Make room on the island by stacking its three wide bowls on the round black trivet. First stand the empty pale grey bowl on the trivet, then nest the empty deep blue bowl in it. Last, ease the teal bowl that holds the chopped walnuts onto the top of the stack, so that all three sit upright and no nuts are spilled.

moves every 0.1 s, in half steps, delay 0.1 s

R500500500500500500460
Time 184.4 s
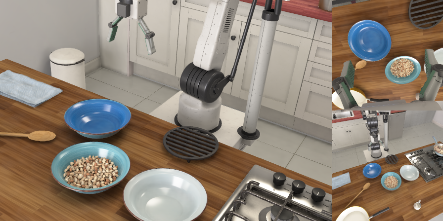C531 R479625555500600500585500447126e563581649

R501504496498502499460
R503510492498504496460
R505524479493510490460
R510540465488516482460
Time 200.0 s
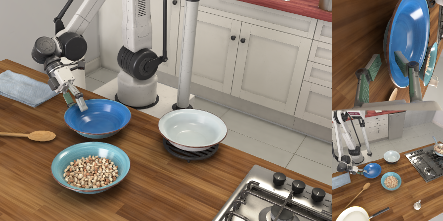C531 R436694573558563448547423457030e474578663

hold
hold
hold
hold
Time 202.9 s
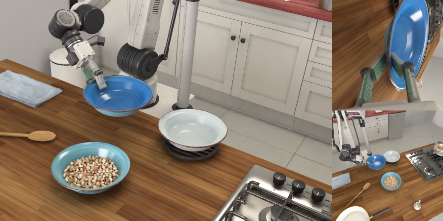C531 R457667568557564449548424456006e498581689

R637474473
R636480474
R637486473
R637492473
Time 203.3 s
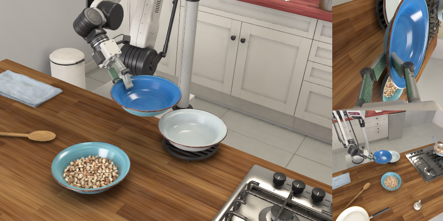C531 R479663563557565449548424456006e497585704

R637500473
R626506475
R614512478
R588512484
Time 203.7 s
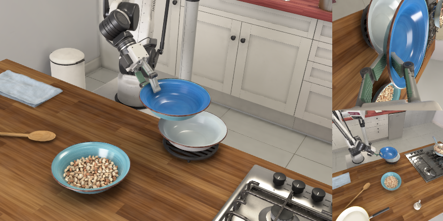C531 R501663558557564448548423457006e487586710

R561512487
R533506494
R515502496
hold
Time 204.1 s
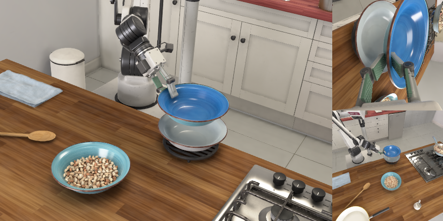C531 R513666556557564449547423457006e481585708

hold
hold
hold
R499510502498500499500
R499522502500500500500
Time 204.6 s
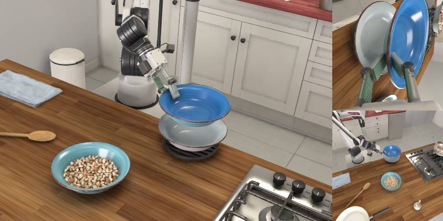C531 R513666556557564449547423457006e480585707

R500544503504500505500
R502556501507500510500
R502560501509500511500
R502552501509500511500
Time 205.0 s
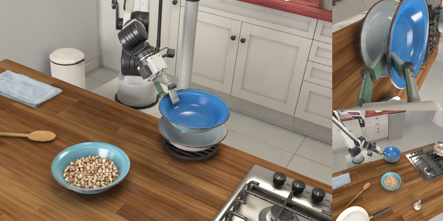C531 R513672556555567450550426455006e480584704

R500538500509500509500
R500528500509500509510
R500510500505500503509
R502498501502500501516
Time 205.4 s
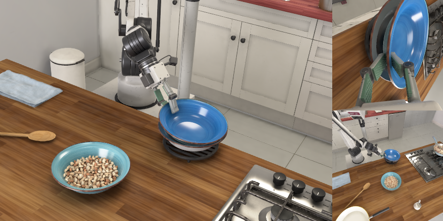C531 R513679556550573454554432451006e478582698

R502488501
R499486502
R494486505
R489486509
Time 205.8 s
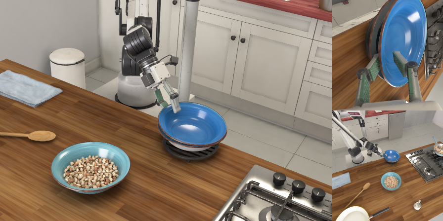C531 R514679556550574455555433450024e478582699

R485488514
R481492516
R480500518
R479508519
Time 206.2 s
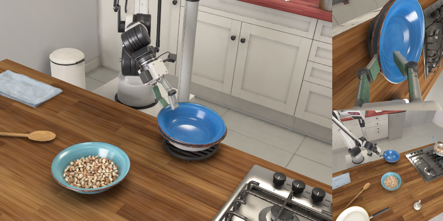C531 R512677558550574455555433450024e479583702

R480512518
R481512516
hold
hold
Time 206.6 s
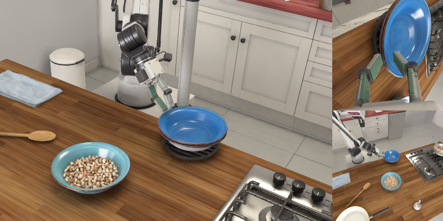C531 R508678561550574455555433450024e480584705

hold
hold
R486500502500502500506
R468498500498508499500
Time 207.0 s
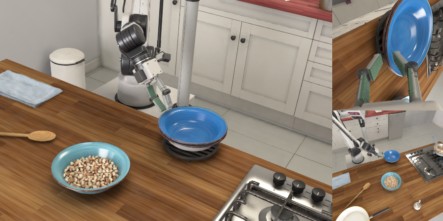C531 R507679561550574455555433450024e481584705

R438496487497518498500
R410494471495528497500
R386494453493538495500
R373494441493544495500
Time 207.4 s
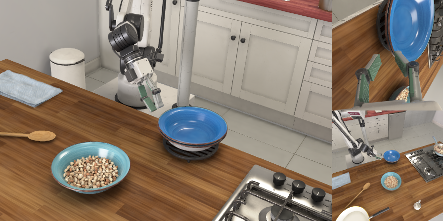C531 R497678559546573449549431446030e484584706

R368496433492548494500
R367498428491550496500
R369502422491550496500
R372504418490550497500
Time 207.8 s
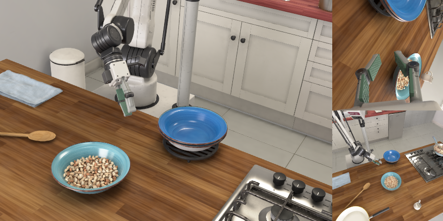C531 R479678550536569437533428439030e488582699

R377508417491548499500
R388508423491544499500
R415508437493534500500
R439508454494524501500
